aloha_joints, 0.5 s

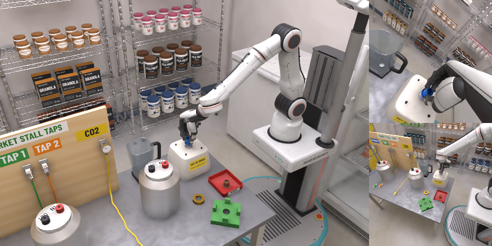R joints 4 10 120 -64 64 94, 532 -166 183, 0 0 -100, 8 -100 0, 18, tips 21 46 176, 33 86 178, 9 86 178, -14 61 79, -31 60 72. Torso joints 463. Base. Camera 1150 932 1120, -40 -73 -56, -88 48 0
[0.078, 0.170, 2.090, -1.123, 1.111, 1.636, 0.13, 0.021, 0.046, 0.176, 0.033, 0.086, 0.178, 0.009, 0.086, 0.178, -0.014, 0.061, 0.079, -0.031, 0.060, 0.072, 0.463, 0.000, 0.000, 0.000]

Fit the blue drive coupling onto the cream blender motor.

[0.072, 0.210, 2.060, -1.119, 1.165, 1.681, 0.03, 0.022, 0.063, 0.171, 0.031, 0.075, 0.175, 0.008, 0.079, 0.174, -0.014, 0.061, 0.079, -0.031, 0.060, 0.072, 0.463, 0.000, 0.000, 0.000]
